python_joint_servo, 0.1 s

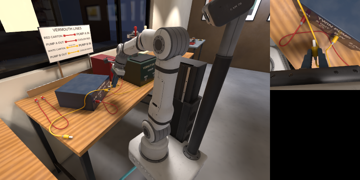R joints 101 -9 119 21 65 -94, 63 -365 128, 30 -15 -94, -26 -96 8, 15. Torso joints 310. Base. Camera 443 285 507, -57 -66 -49, -76 65 0
arm.servo_j([1.758, -0.152, 2.077, 0.358, 1.140, -1.647])
arm.gripper.move(0.015)
torso.move(0.310)
base.move(0.000, 0.000, 0.000)

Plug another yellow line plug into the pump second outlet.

arm.servo_j([1.833, -0.087, 2.074, 0.355, 1.052, -1.477])
arm.gripper.move(0.000)
